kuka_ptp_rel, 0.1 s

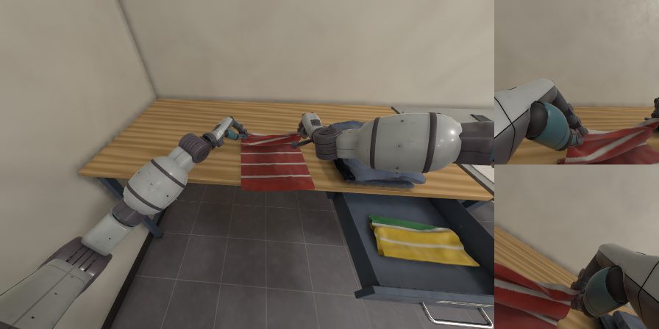R joints -53 133 61 106 0 -55 109, 895 -188 897, 59 1 -81, 81 1 59, 0, tips 18 53 153, 32 63 155, 7 62 153. L joints 61 34 -32 104 32 -31 51, 852 74 897, 42 -67 -61, -86 -8 -50, 0, tips 18 -52 154, 29 -64 155, 5 -64 155. Torso joints 377. Base. Head 5 45. Camera 235 7 1329, 70 6 -71, 9 -100 0

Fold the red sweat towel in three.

R: PTP_REL {A1 -0.23, A2 -0.08, A3 0.03, A4 0.22, A5 -0.67, A6 -0.35, A7 0.31}
L: PTP_REL {A1 -0.32, A2 0.02, A3 0.12, A4 0.19, A5 -0.23, A6 0.18, A7 0.00}
